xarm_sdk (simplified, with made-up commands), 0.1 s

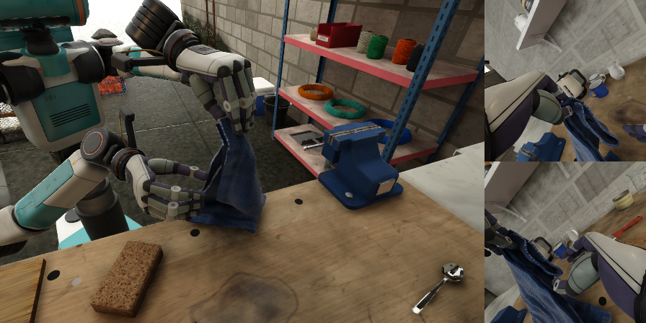R 680 -82 281, 82 55 -15, 56 -82 9, 45, tips 15 17 122, 21 78 123, 4 78 123, -12 79 120, -27 78 107. L 728 -39 390, 52 -6 -85, -85 9 -52, 0, tips 16 -39 123, 22 -53 120, 3 -49 124, -13 -47 119, -28 -50 106. Camera 915 -317 566, -44 69 -58, 84 55 2
right.set_servo_cartesian([679.8, -82.2, 281.2, 149.9, -80.2, 64.1])
right.set_gripper_position(415)
right.move_thumb(15.4, 17.3, 121.9)
right.move_index(20.8, 77.6, 123.1)
right.move_middle(4.1, 77.9, 122.8)
right.move_ring(-12.2, 78.6, 119.6)
right.move_little(-27.1, 78.2, 106.5)
left.set_servo_cartesian([727.8, -39.0, 390.2, -148.5, -0.2, -96.1])
left.set_gripper_position(0)
left.move_thumb(16.1, -39.0, 122.8)
left.move_index(21.6, -52.6, 120.5)
left.move_middle(2.8, -48.5, 123.7)
left.move_ring(-12.8, -47.1, 119.0)
left.move_little(-27.8, -49.6, 106.0)

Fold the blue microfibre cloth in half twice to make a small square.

right.set_servo_cartesian([679.6, -82.4, 281.2, 149.9, -80.2, 64.1])
right.move_thumb(15.5, 17.5, 121.8)
right.move_index(20.8, 77.4, 123.1)
right.move_middle(4.1, 77.8, 123.0)
right.move_ring(-12.2, 78.4, 119.5)
right.move_little(-27.0, 78.3, 106.5)
left.set_servo_cartesian([727.8, -39.5, 390.4, -148.5, -0.2, -96.1])
left.move_thumb(21.3, -78.8, 97.7)
left.move_index(18.4, -29.6, 109.0)
left.move_middle(5.8, -35.4, 116.5)
left.move_ring(-12.8, -47.8, 119.4)
left.move_little(-27.6, -49.4, 106.6)
